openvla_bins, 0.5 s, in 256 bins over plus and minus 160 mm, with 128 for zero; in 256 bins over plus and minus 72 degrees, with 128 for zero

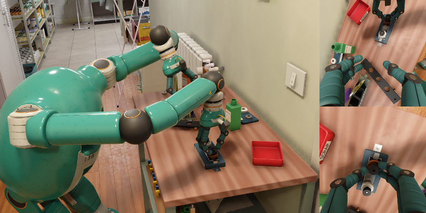R 179 137 1172, 7 91 42, -88 26 -41, 24, tips 0 -21 146, 12 20 147, -12 20 147. L 99 -47 1287, 43 87 22, -83 48 -30, 46, tips 0 32 145, 12 -31 147, -12 -31 147. Base. Camera 688, -6 -91 -42

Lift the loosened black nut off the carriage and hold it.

128 129 127 135 210 165 57 128 127 128 128 128 128 128 128 128 128 128 128 128 128 128 94 128 128 128 128 128 128 128 128 128 128 128 128
